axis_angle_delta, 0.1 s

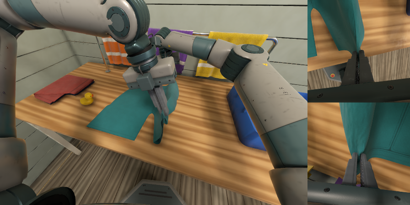R 750 -60 118, 20 -29 -94, 15 95 -26, 8. L 366 -7 221, -6 -33 -94, -15 -93 34, 4. Base. Head 5 45. Camera 137 8 491, 70 6 -71, 9 -100 0

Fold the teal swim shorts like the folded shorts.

right position: 0.0 -0.1 0.0; rotation: -0.19 -0.91 0.37 0.1; gripper: 0.8
left position: 0.0 -0.1 0.0; gripper: 0.7
base: 0.0 0.2 0.0
